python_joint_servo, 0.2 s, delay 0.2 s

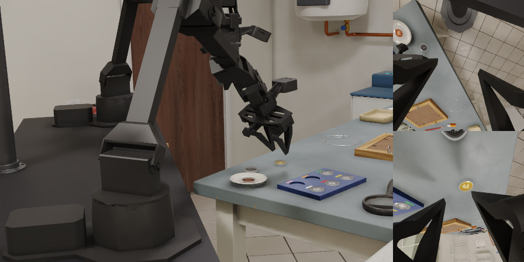R joints 54 34 87 -24 35 44, 429 -41 848, 44 22 -87, -44 90 0, 43. L joints 55 24 69 2 88 56, 324 78 992, -3 -1 -100, -2 100 -1, 66. Camera 34 -1358 1211, 14 96 -23, 99 -16 -4
right.servo_j([0.943, 0.587, 1.513, -0.411, 0.616, 0.775])
right.gripper.move(0.043)
left.servo_j([0.966, 0.416, 1.205, 0.028, 1.533, 0.982])
left.gripper.move(0.066)

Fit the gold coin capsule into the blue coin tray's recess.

right.servo_j([0.955, 0.668, 1.409, -0.405, 0.648, 0.773])
left.servo_j([0.966, 0.372, 1.263, 0.028, 1.520, 0.982])
